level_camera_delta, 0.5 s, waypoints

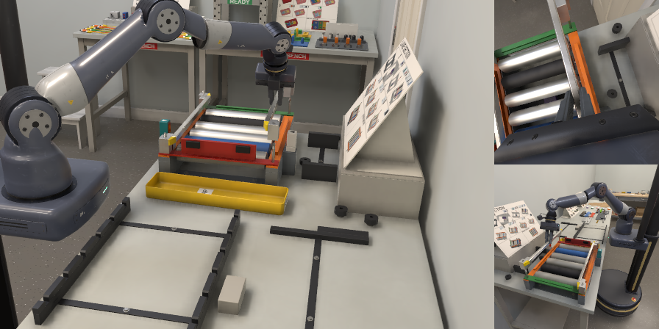R 100 476 1511, 7 91 42, 98 0 -18, 15. Base. Camera 666, 1 42 91, 100 -3 0

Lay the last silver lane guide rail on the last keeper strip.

R504521497500500500485 B500500500
